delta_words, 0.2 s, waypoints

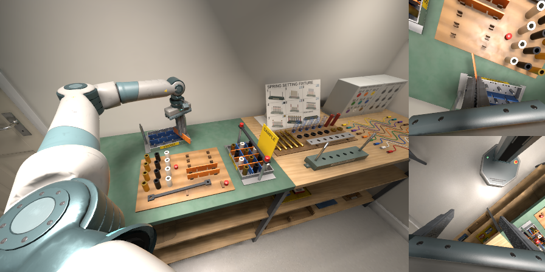R 454 275 60, 0 100 0, -80 0 60, 128. L -129 504 650, 0 100 -1, -73 0 -68, 3. Base. Head 37 39. Camera 605, 0 63 78, 100 0 0

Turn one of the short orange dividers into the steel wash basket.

R right 0 tipaway 0 L left 23 down 1 away 31 cw 13 close 3 B500500500
